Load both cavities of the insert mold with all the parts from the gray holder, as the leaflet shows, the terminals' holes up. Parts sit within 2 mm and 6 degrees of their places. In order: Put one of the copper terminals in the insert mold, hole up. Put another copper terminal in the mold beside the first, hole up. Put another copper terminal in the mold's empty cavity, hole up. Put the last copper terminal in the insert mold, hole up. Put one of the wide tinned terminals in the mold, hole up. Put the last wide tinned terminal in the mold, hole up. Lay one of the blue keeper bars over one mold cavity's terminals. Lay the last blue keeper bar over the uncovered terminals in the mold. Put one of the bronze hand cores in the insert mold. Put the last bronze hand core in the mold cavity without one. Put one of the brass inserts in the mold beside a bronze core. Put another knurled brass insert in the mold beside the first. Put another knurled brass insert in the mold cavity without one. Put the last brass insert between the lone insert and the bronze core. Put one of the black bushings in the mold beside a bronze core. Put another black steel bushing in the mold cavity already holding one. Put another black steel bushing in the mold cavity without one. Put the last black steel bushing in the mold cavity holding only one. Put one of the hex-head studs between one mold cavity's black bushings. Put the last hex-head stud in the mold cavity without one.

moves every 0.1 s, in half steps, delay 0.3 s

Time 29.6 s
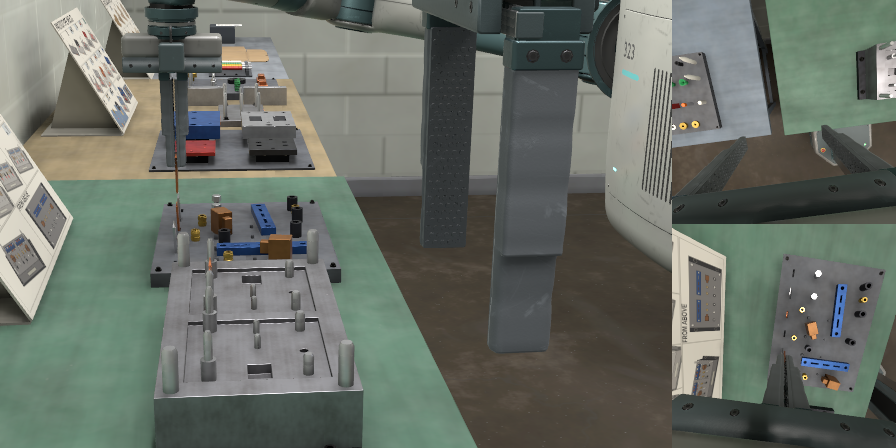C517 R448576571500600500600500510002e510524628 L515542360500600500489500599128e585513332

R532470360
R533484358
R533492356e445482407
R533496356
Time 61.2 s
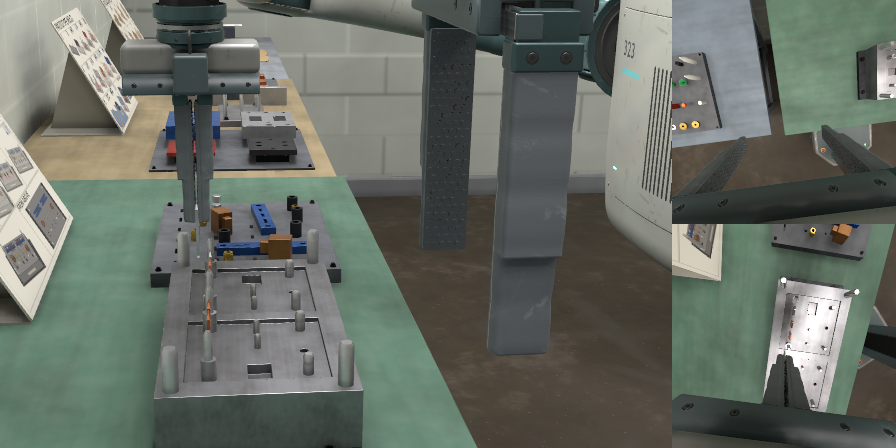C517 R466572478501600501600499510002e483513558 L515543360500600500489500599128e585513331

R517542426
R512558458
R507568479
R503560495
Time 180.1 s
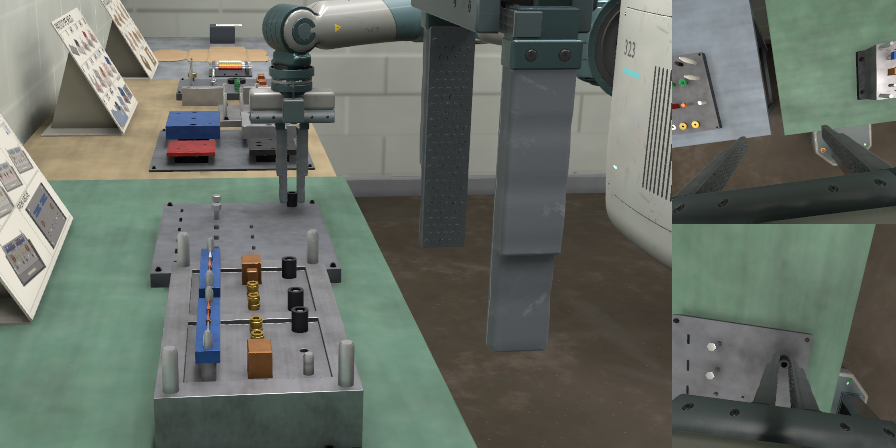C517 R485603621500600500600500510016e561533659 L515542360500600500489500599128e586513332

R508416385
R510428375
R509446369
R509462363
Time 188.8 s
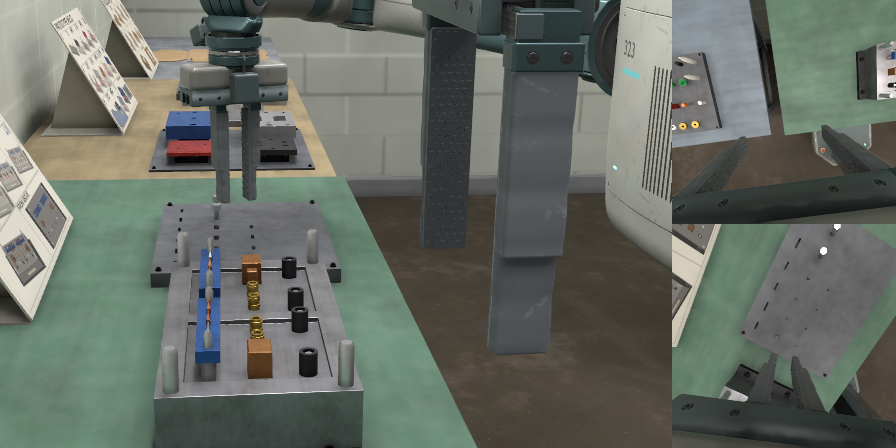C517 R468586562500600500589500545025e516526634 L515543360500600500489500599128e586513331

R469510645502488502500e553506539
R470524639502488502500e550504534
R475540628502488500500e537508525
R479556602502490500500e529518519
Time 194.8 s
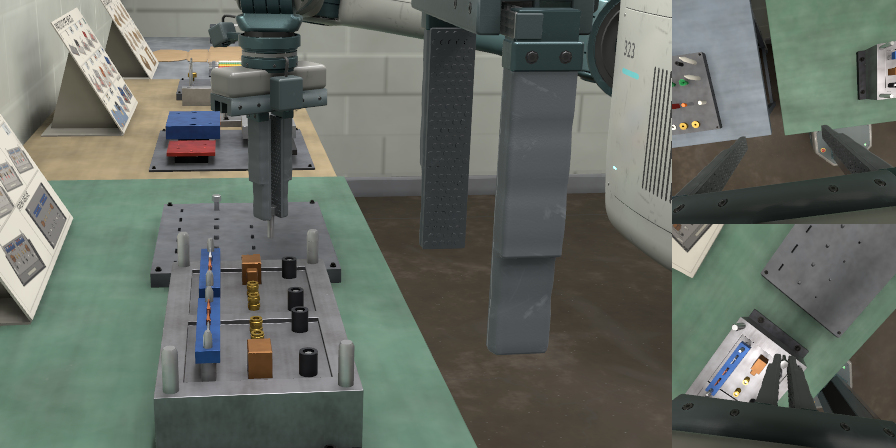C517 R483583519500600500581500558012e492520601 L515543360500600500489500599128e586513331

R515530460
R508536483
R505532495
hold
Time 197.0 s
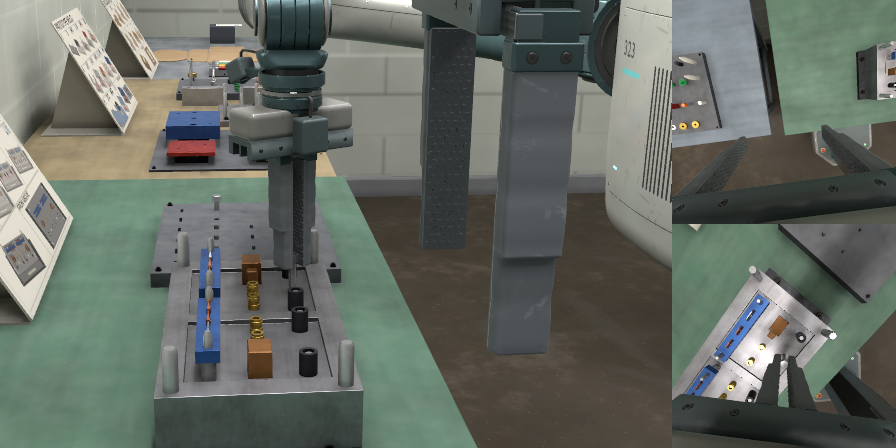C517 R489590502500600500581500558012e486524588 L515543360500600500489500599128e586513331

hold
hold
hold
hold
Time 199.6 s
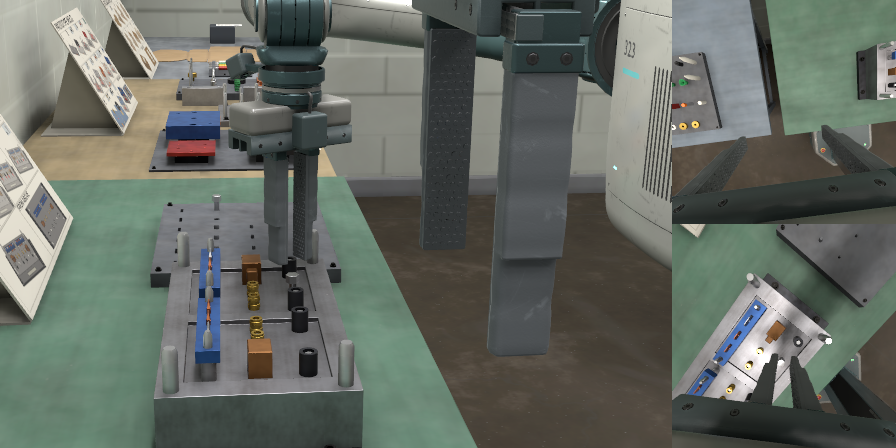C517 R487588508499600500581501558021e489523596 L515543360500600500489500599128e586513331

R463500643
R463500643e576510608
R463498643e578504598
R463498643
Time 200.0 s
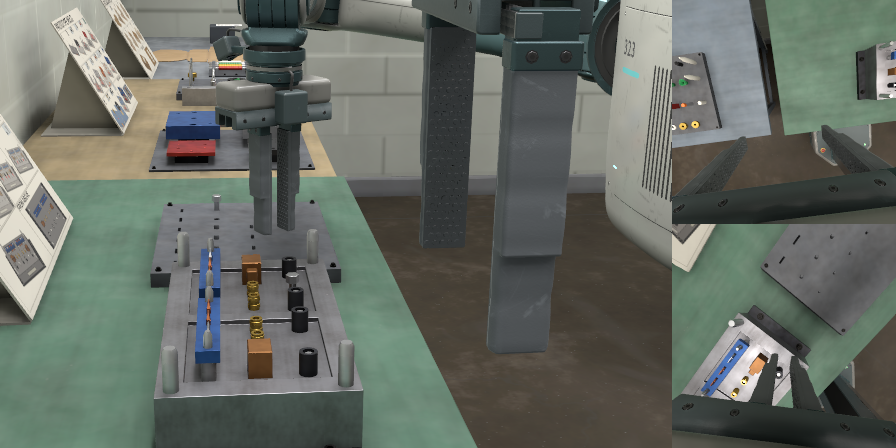C517 R481587529500600499581500558021e500524615 L515543360500600500489500599128e586513331

R463498645502500500504
R463498643
R463498645
R463500643
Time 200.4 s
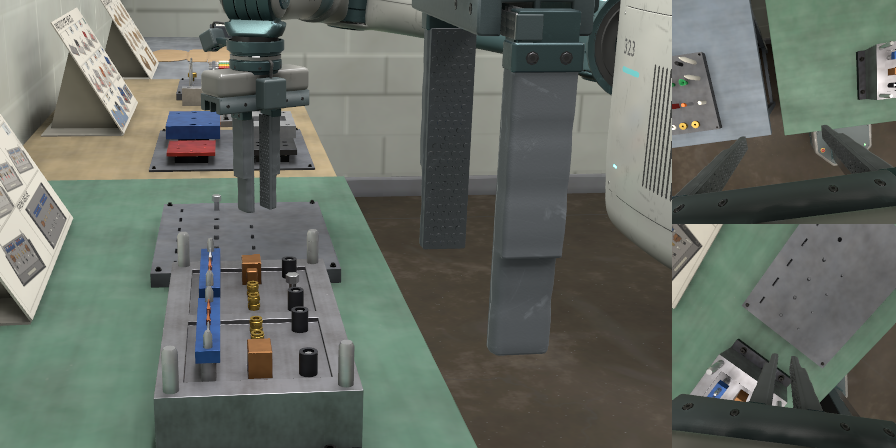C517 R475587552500600499581500558021e513525631 L515543360500600500489500599128e586513331

R463498643e565502550
R463498643
R463498643
R463504643
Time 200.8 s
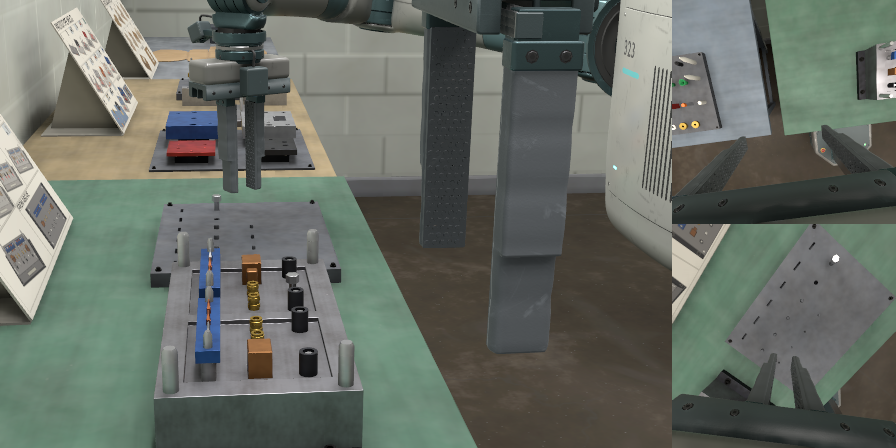C517 R468587575501600499581500558025e525527641 L515542360500600500489500599128e586513331

R464512641
R465526634
R470540622
R475556599
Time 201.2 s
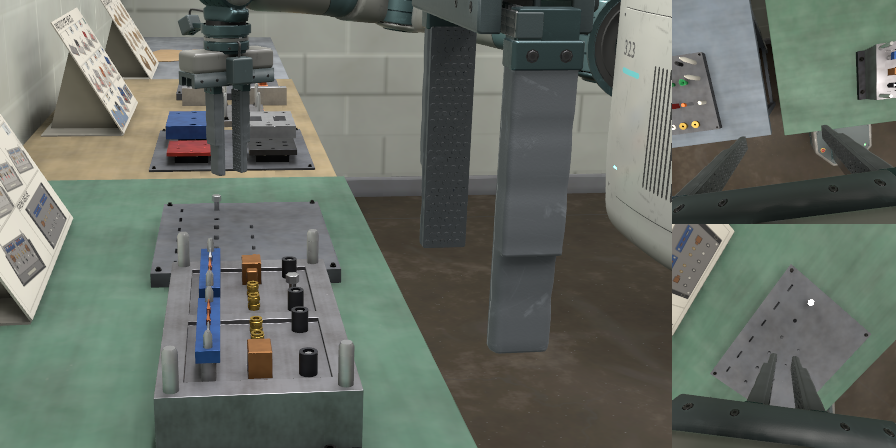C517 R462587599501600499581500558025e533528647 L515542360500600500489500599128e586513331

R482566572
R490560543
R495544521
R500524508
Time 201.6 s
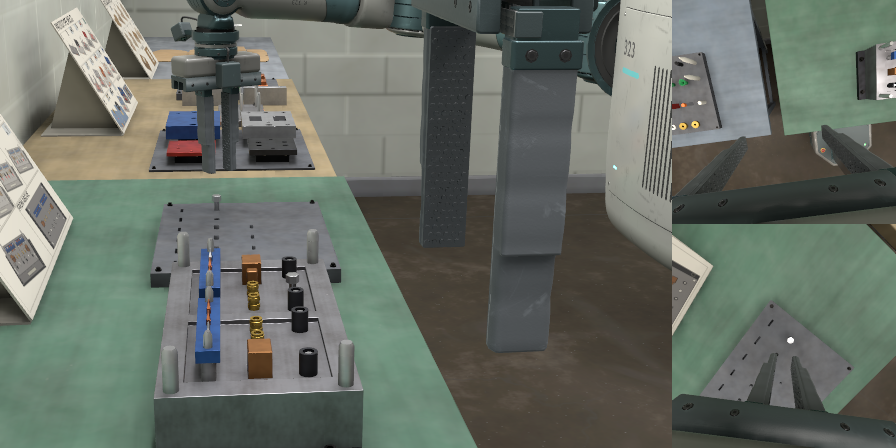C517 R456594618501600499581500558025e536531649 L515542360500600500489500599128e586513331

hold
R502502500
hold
hold
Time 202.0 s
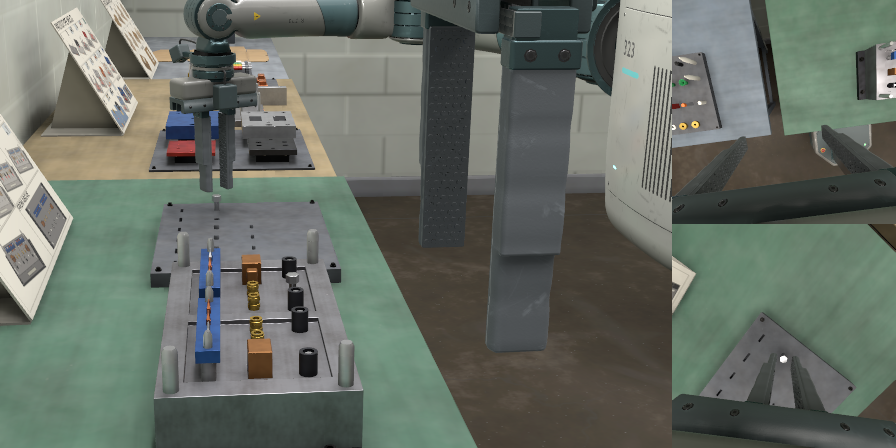C517 R455601622500600500581500558025e536533649 L515542360500600500489500599128e586513331

hold
hold
R501498496
hold
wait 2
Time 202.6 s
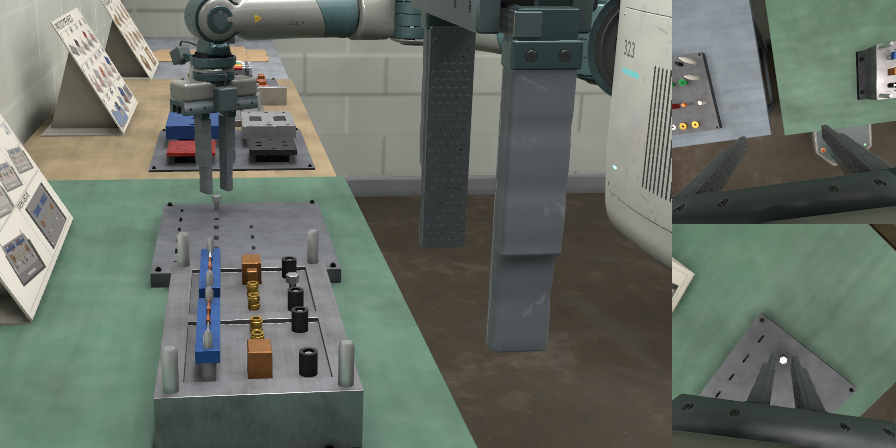C517 R455602622500600500581500558025e536533649 L515542360500600500489500599128e586513331

hold
R502510500
R502520500500502500500e496498499
R502526500
R502524500
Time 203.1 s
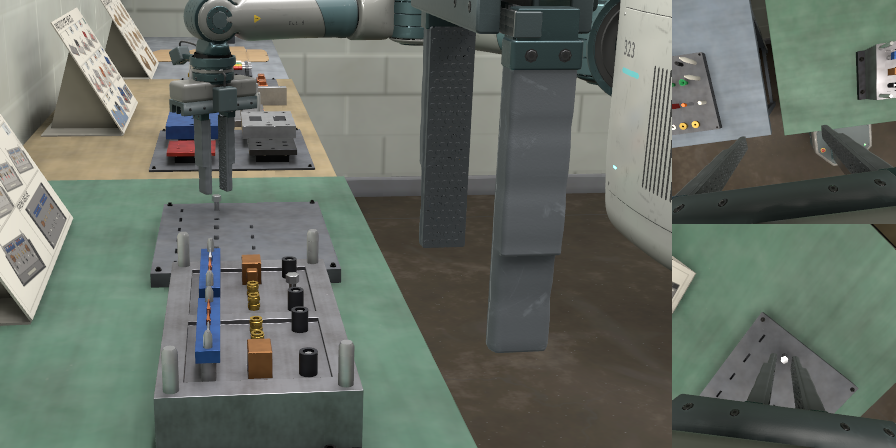C517 R455602621500600500581500558025e536533649 L515542360500600500489500599128e586513331

hold
R502508500
hold
hold
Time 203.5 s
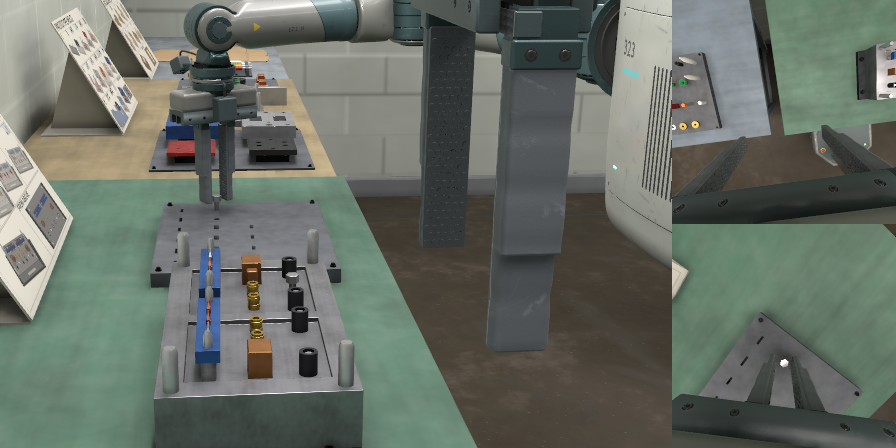C517 R455606621500600500582500558025e536533649 L515542360500600500489500599128e586513331

R502498500500500500475
hold
hold
hold
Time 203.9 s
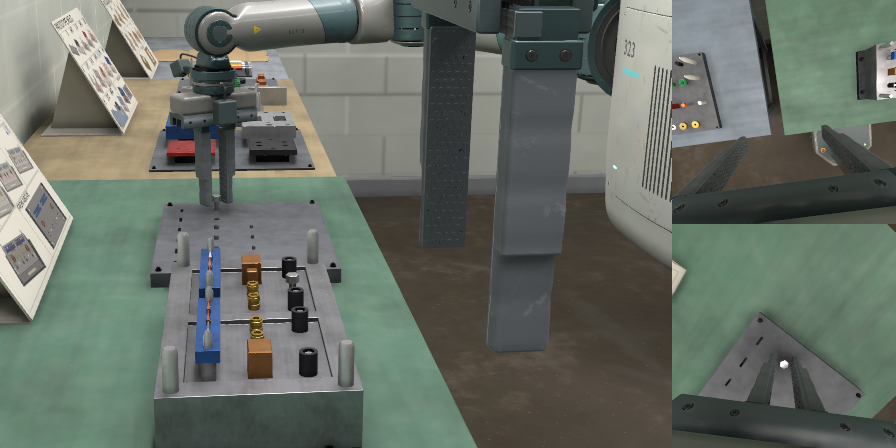C517 R455606621500600500582500558012e536533649 L515542360500600500489500599128e586513331

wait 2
R502484498
R502466498
R503434497
R504408491
R509396471
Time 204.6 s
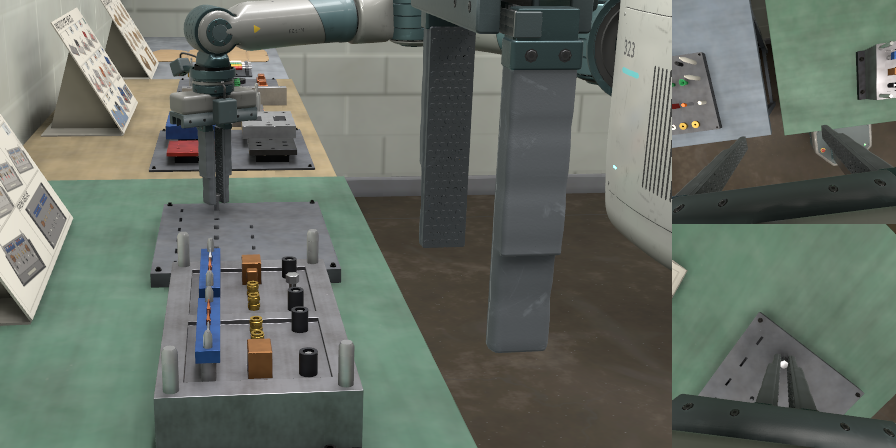C517 R455605621500600500582500558012e536532649 L515542360500600500489500599128e586513331

R514400446
R522416415
R527434391
R531456374e464482477
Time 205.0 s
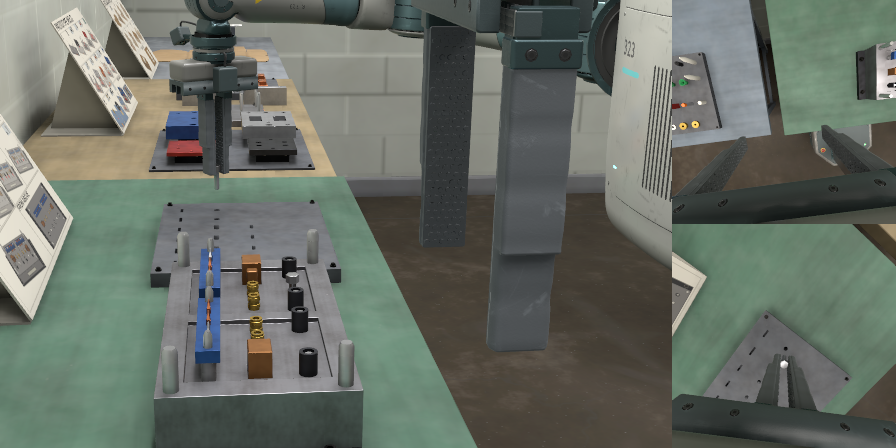C517 R456590618500600500582500557012e535529648 L515542360500600500489500599128e586513331

R535474364e461484475
R536488361e454484469
R536494359
R536496359
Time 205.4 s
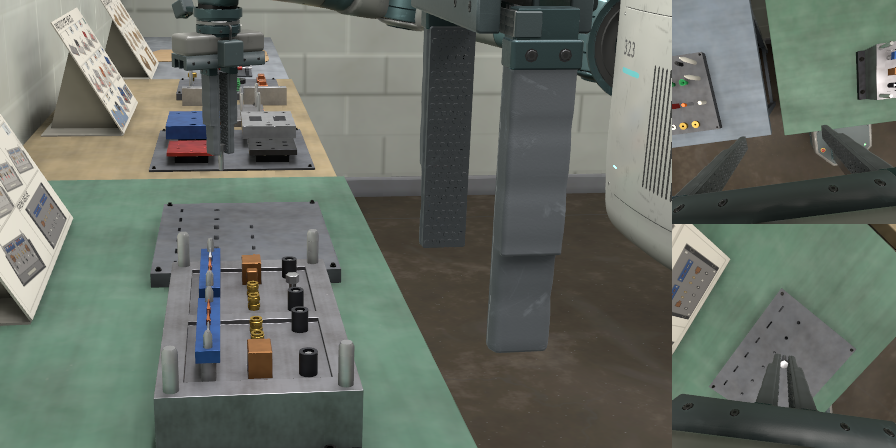C517 R460581599500600501582500557012e531526645 L515542360500600500489500599128e586513331

R536498359
R536500359
R534500358
R534500360e426486428
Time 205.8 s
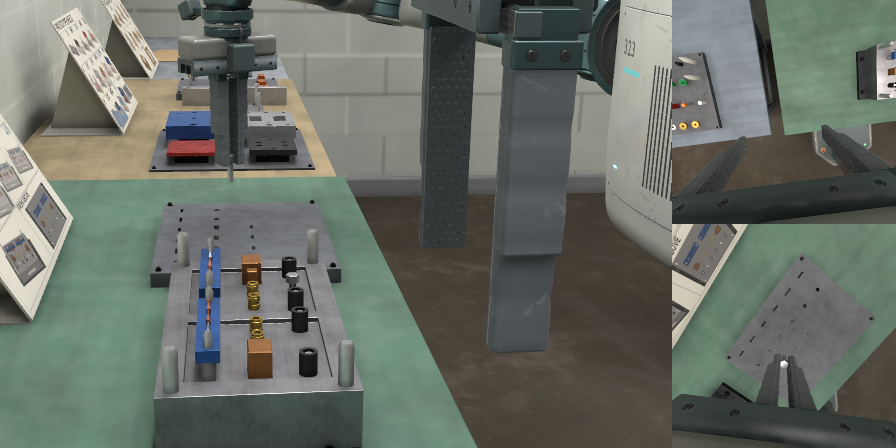C517 R466581576500600501582500557012e522524639 L515542360500600500489500599128e586513331

R536498361
R536498361
R536498359
R536498361
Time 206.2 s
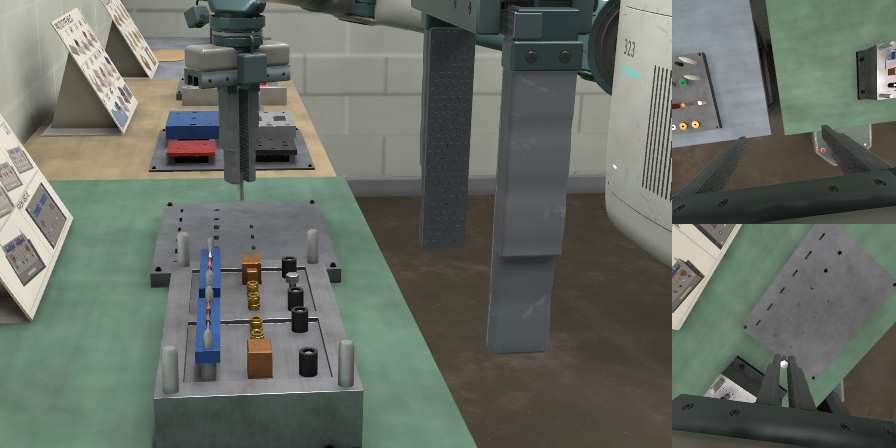C517 R471581552500600501582499557012e510522627 L515543360500600500489500599128e586513331

R536498361
R536498361e434486384
R536498361498498502500
R536498361
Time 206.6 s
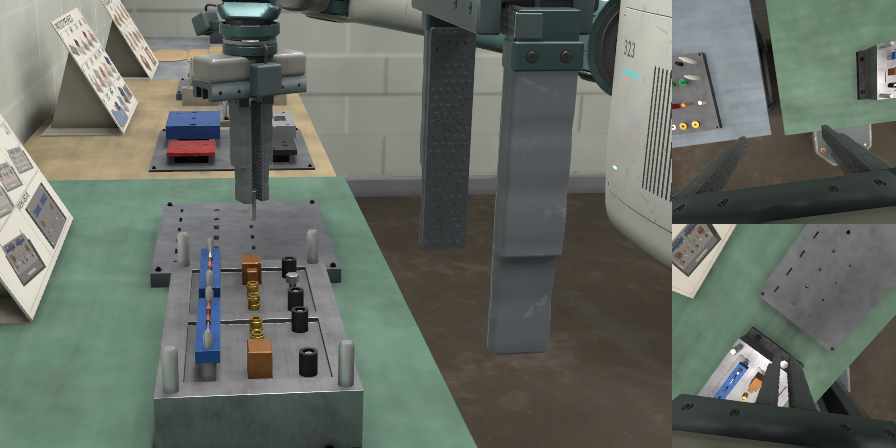C517 R477581529500600501582499557012e497520611 L515543360500600500489500599128e586513331

R536498361
R534498360
R534498360
R536500361e472488360
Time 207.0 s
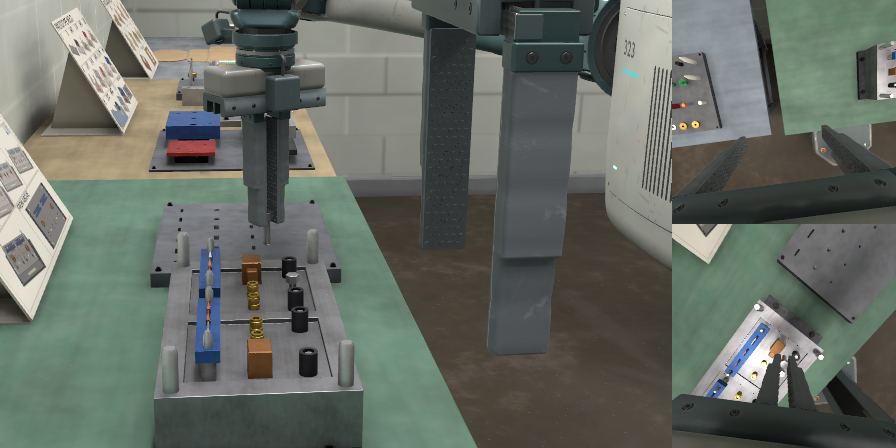C517 R482581506500600500581500558012e488518591 L515543360500600500489500599128e586513331

R536500362
R534506370
R531514382
R525530407
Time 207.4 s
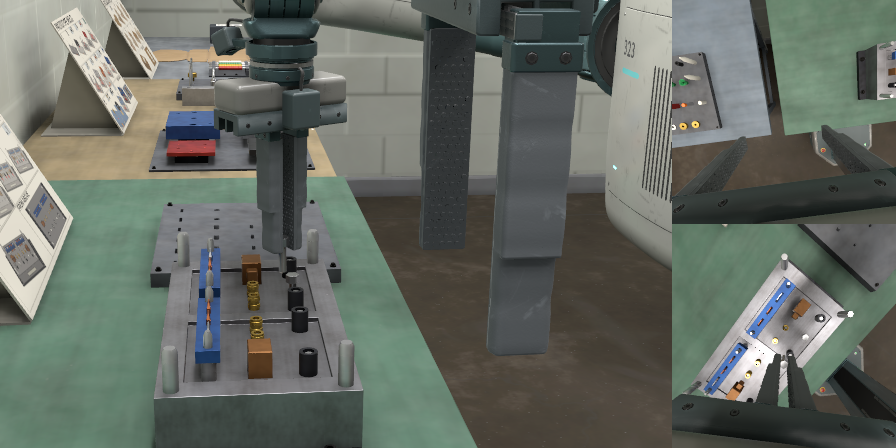C517 R488581483500600500581500558012e483516568 L515543360500600500489500599128e586513331

R518542432
R511544461
R506536481
R503522495
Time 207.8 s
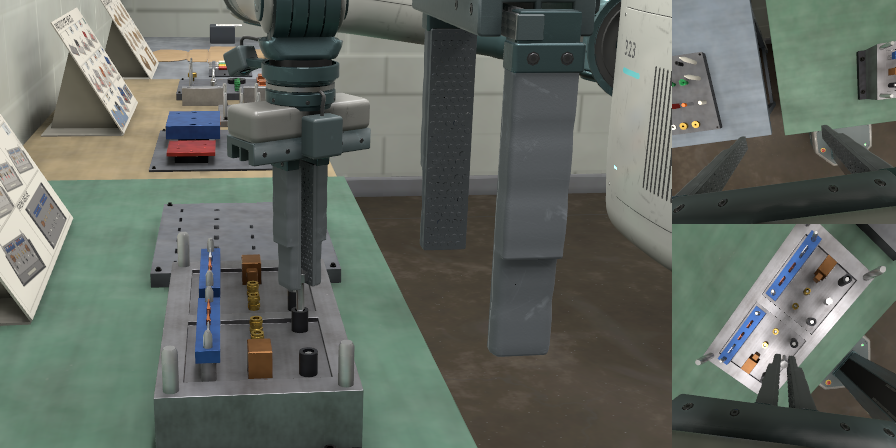C517 R492585466500600500581500558012e482518550 L515543360500600500489500599128e585513331

hold
hold
hold
hold
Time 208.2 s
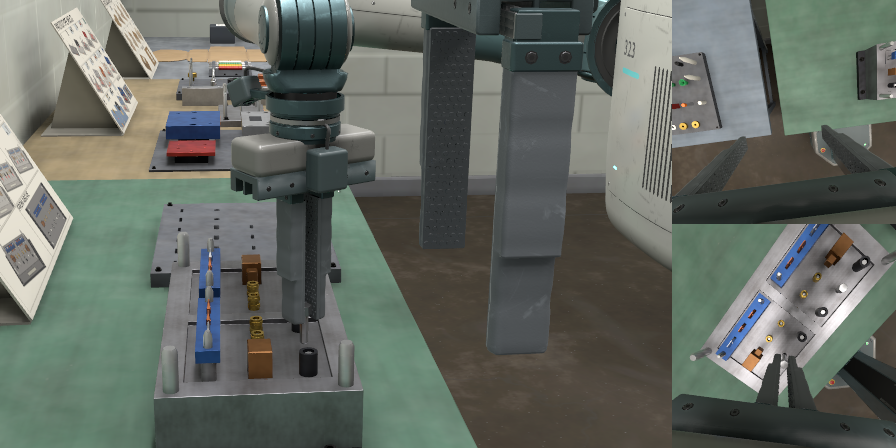C517 R492590463500600500581500558012e482521548 L515543360500600500489500599128e585513332

hold
hold
R503498505
hold
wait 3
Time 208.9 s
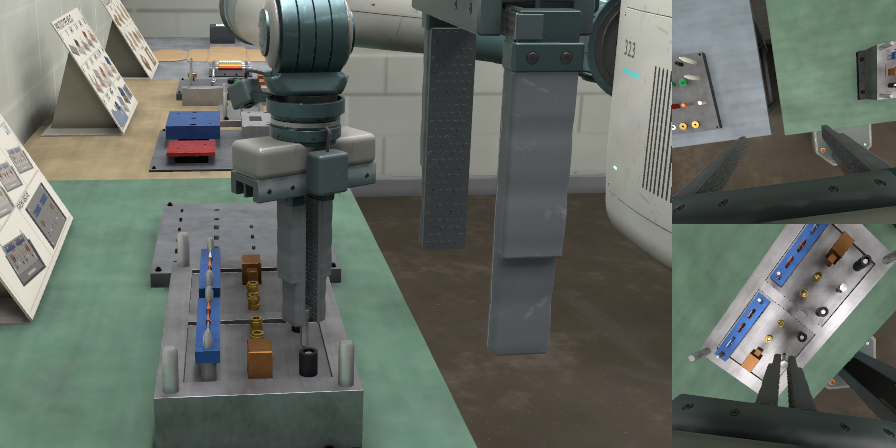C517 R493590464500600500581500558012e482521548 L515543360500600500489500599128e586513332

R502500502
R502504502498500502500
R502510502
R502514502
R502512502498500502500
hold
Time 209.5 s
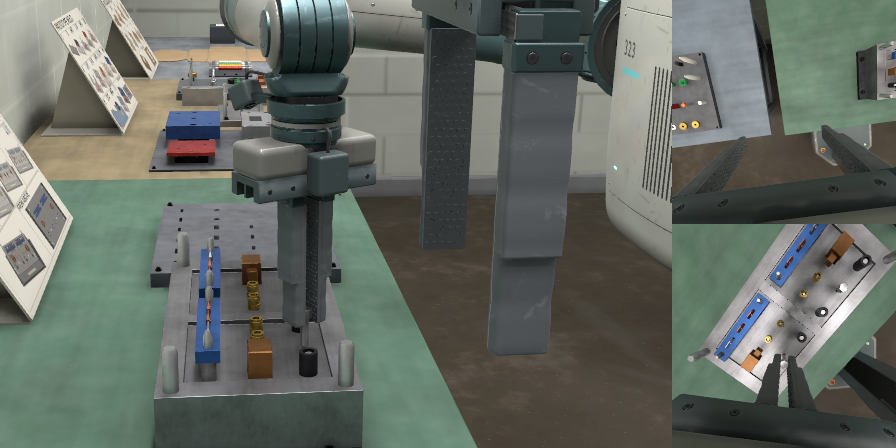C517 R493591464499600499581501558012e482522549 L515543360500600500489500599128e586513332

hold
hold
R502506502
R502512502
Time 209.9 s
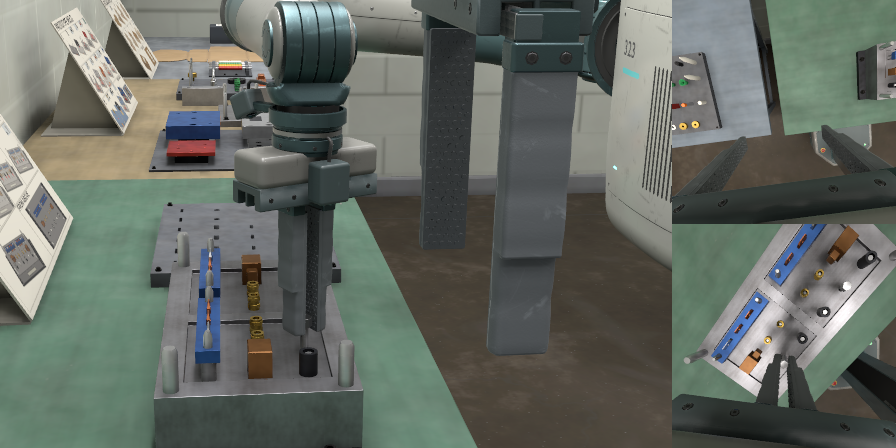C517 R493593464499600498581502558012e482523549 L515543360500600500489500599128e586513332

R502518502
R502516502
R502512502
hold
hold
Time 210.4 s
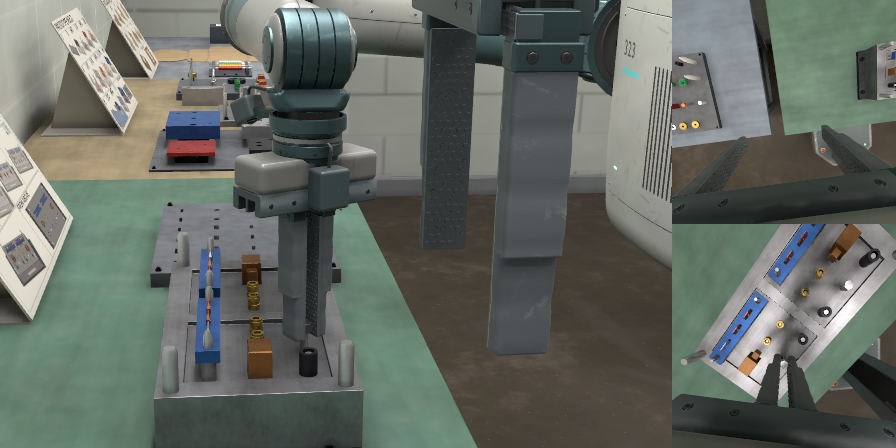C517 R493595464499600498581502558012e481525549 L515543360500600500489500599128e586513332

hold
R502498502500500500510
R502498502500500500509
hold
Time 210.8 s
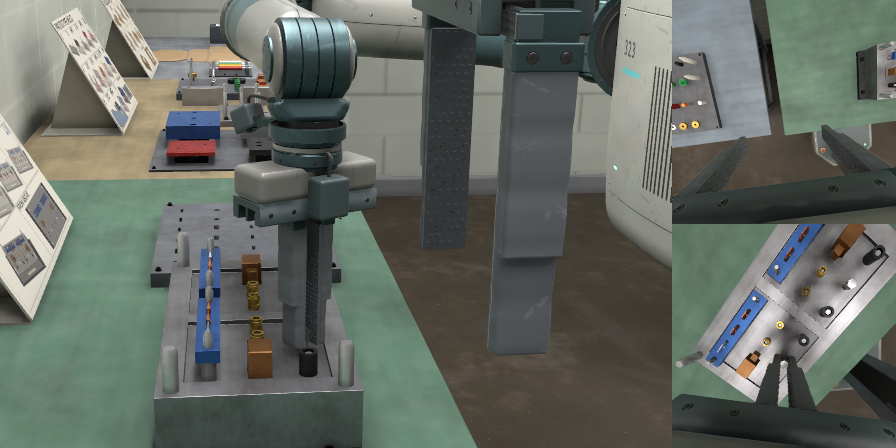C517 R493596464499600498581502558012e481525549 L515543360500600500489500599128e586513332

hold
R502496500
R504484501
R506466501
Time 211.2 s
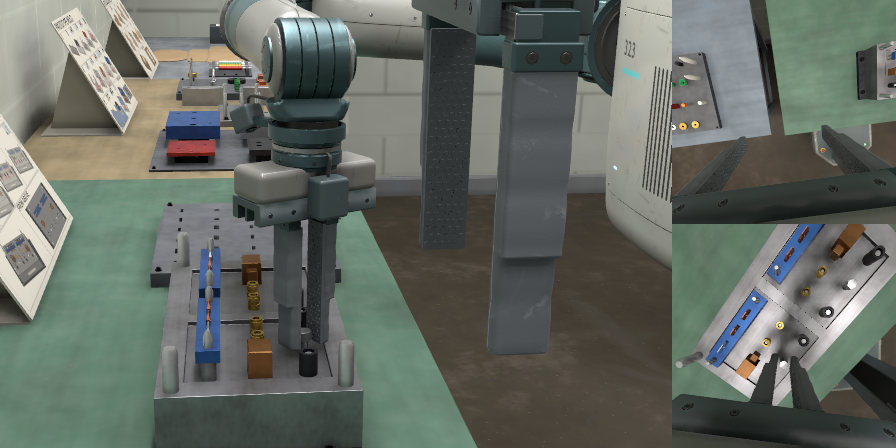C517 R492596464499600498581502558021e481525549 L515543360500600500489500599128e586513332

R514434503
R521404505
R534386506
R542384505
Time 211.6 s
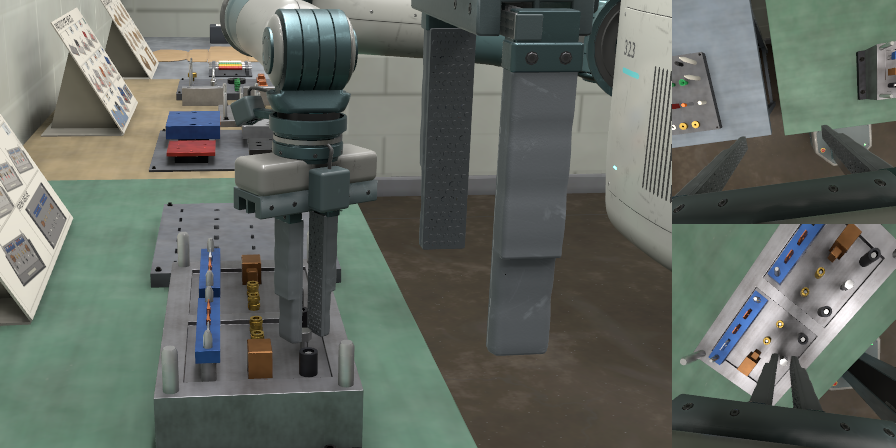C517 R493592464499600498581502558021e482522549 L515543360500600500489500599128e586513332

R544398506
R537414507
R527438506
R519460504
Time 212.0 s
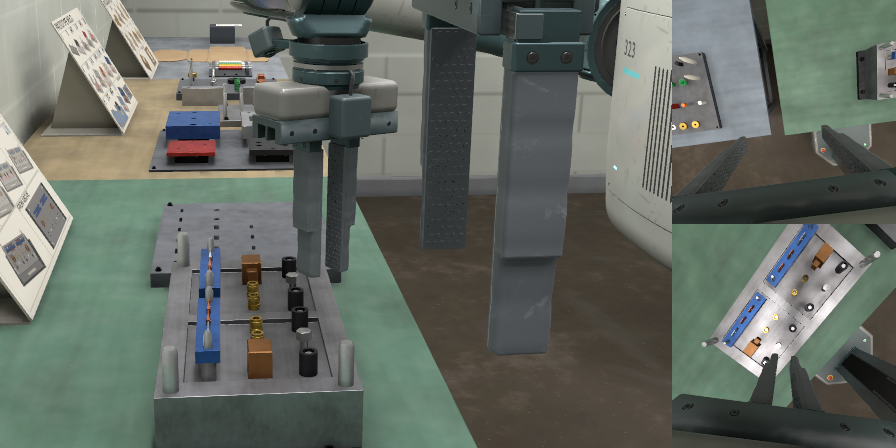C517 R499574464498600498581503558021e483511549 L515543360500600500489500599128e586513332

hold
R507490504
hold
hold
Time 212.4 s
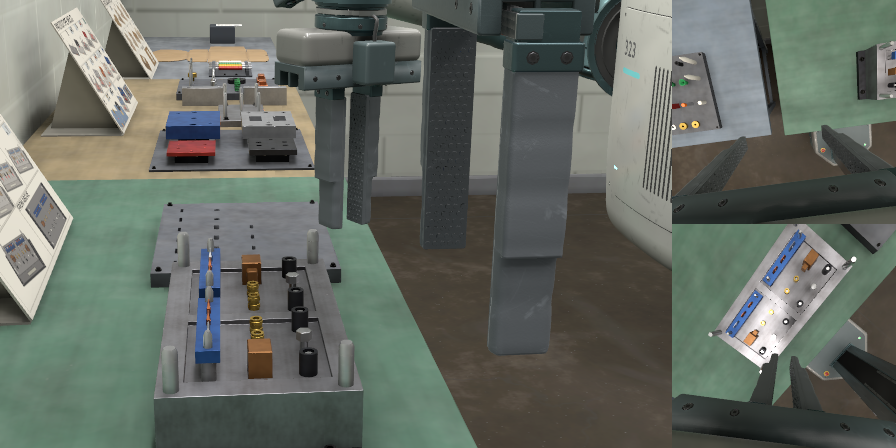C517 R502566465499600498581502558021e484506548 L515543360500600500489500599128e585513332

hold
hold
hold
hold
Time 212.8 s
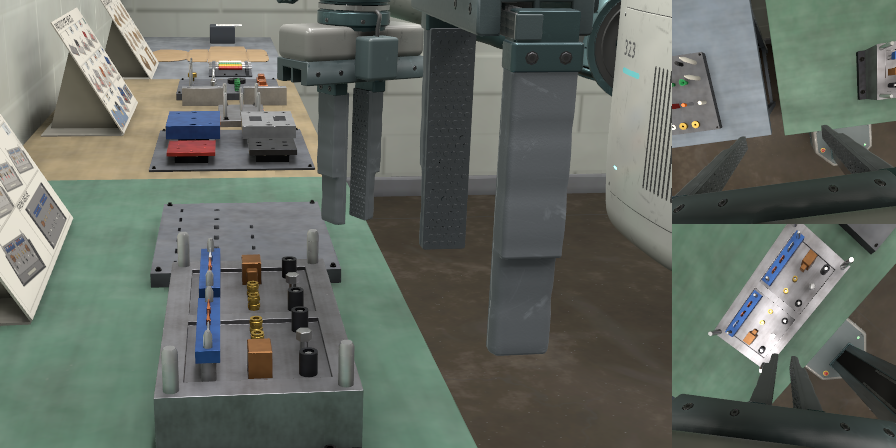C517 R502565465499600498581502558021e484506548 L515543360500600500489500599128e585513332

hold
hold
hold
hold
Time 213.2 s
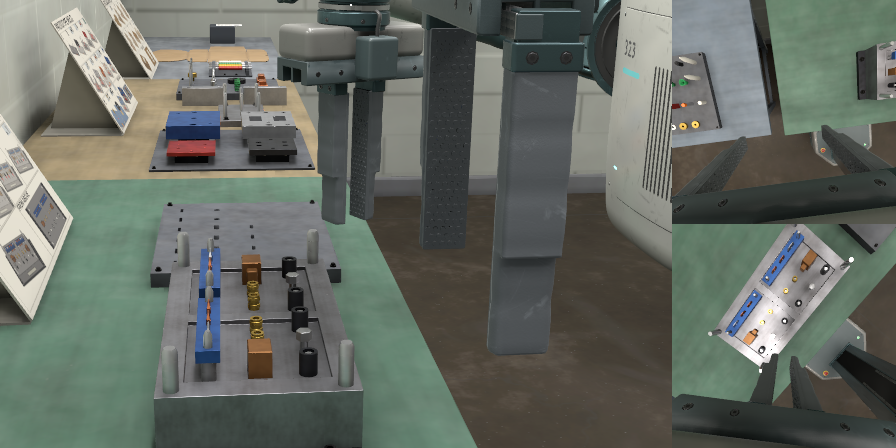C517 R502565465499600498581502558021e484506548 L515543360500600500489500599128e585513331

hold
hold
hold
hold
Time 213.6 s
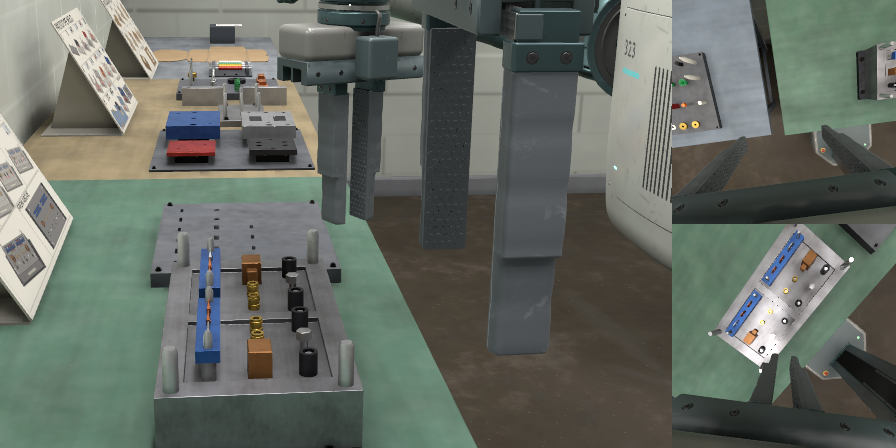C517 R502565465499600498581502558021e484506548 L515543360500600500489500599128e586513332

done
